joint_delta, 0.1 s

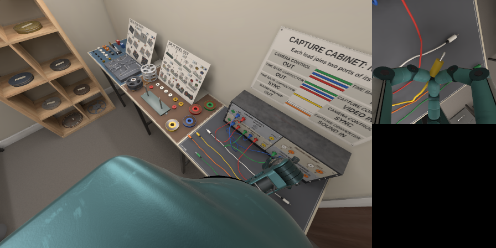R joints 21 10 121 12 -101 124, 431 -169 956, 0 -40 -91, -83 -50 22, 5, tips 0 -15 136, 9 5 135, -5 3 135. Torso joints 732. Base. Camera 81 48 1614, 40 37 -84, 68 -73 0

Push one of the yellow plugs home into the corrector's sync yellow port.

R393512479429490374495t500506497i494496496m506496495 B500500500
